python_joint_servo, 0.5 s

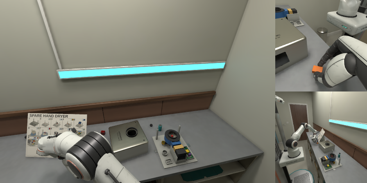R joints -47 51 73 -62 123 159, 506 283 52, 31 -40 -86, -77 -64 1, 7, tips 22 45 176, 22 85 178, 9 63 92, -14 59 82, -31 58 75. Torso joints 541. Base. Camera 30 137 776, 86 -21 -47, -24 -97 0
arm.servo_j([-0.813, 0.893, 1.269, -1.084, 2.151, 2.772])
arm.gripper.move(0.007)
arm.move_thumb(0.022, 0.045, 0.176)
arm.move_index(0.022, 0.085, 0.178)
arm.move_middle(0.009, 0.063, 0.092)
arm.move_ring(-0.014, 0.059, 0.082)
arm.move_little(-0.031, 0.058, 0.075)
torso.move(0.541)
base.move(0.000, 0.000, 0.000)

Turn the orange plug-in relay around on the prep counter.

arm.servo_j([-0.899, 0.903, 1.329, -1.316, 2.207, 2.534])
arm.gripper.move(0.000)
arm.move_thumb(0.023, 0.057, 0.174)
arm.move_index(0.024, 0.074, 0.175)
arm.move_middle(0.009, 0.064, 0.090)
arm.move_ring(-0.014, 0.060, 0.081)
arm.move_little(-0.031, 0.059, 0.072)
